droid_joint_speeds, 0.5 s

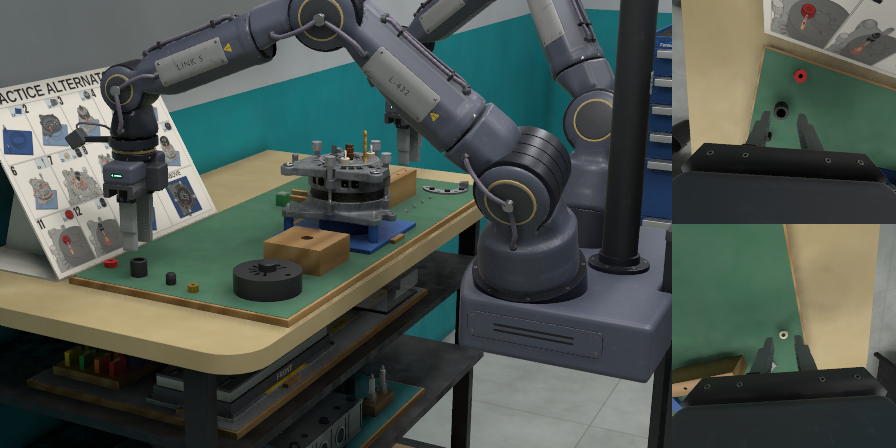R joints -2 30 -25 92 -9 54 -6, 475 -360 60, 0 0 -100, -14 -99 0, 29. L joints 3 46 -16 62 -9 68 1, 590 348 67, 0 0 -100, 20 -98 0, 38. Torso joints 498. Base. Camera -387 1596 547, 44 -85 -28, -89 -46 1

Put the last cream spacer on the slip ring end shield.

[0.05, 0.08, 0.01, 0.05, 0.02, -0.13, -0.01, 0.74, 0.00, 0.00, 0.00, 0.00, 0.00, 0.00, 0.00, 0.65, 0.000, 0.000, 0.000, 0.000]
